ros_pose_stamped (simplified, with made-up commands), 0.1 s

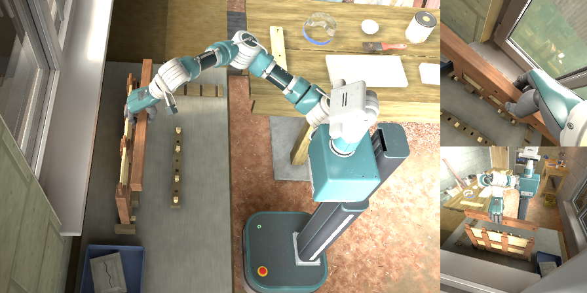R 657 -110 367, -2 1 -100, 99 13 -2, 24, tips 16 26 124, 21 65 126, 4 63 125, -12 61 122, -27 59 109. Base. Camera 559 686 1615, -10 -49 -86, -99 3 10
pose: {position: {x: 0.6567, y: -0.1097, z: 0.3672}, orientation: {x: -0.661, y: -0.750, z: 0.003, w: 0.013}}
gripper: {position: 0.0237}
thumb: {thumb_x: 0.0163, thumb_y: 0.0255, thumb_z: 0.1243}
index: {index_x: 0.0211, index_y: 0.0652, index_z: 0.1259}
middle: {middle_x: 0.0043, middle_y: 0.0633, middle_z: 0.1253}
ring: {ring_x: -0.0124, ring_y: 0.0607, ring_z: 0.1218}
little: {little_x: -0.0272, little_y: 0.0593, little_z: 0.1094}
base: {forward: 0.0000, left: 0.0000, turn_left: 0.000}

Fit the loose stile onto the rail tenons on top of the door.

pose: {position: {x: 0.6971, y: -0.1108, z: 0.3669}, orientation: {x: -0.664, y: -0.748, z: 0.002, w: 0.013}}
gripper: {position: 0.0089}
thumb: {thumb_x: 0.0167, thumb_y: 0.0555, thumb_z: 0.1133}
index: {index_x: 0.0198, index_y: 0.0467, index_z: 0.1197}
middle: {middle_x: 0.0046, middle_y: 0.0553, middle_z: 0.1221}
ring: {ring_x: -0.0119, ring_y: 0.0561, ring_z: 0.1202}
little: {little_x: -0.0272, little_y: 0.0591, little_z: 0.1093}
